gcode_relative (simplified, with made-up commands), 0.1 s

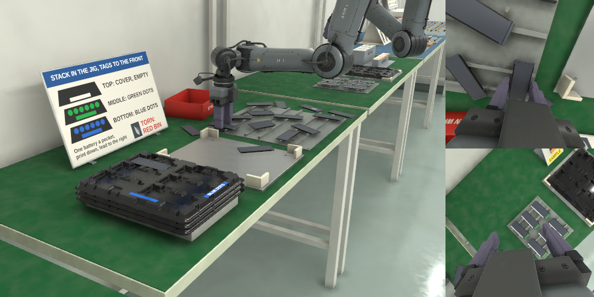R 427 -459 228, 41 -23 -88, -46 -89 2, 94. L 434 334 20, 0 0 -100, -12 99 0, 44. Base. Camera -451 1488 481, 57 -74 -36, -79 -61 1

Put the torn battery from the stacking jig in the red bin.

T2 G91 G1 X-0.6 Y0.8 Z4.0 A-0.1 B-0.1 C0.2 S43.7
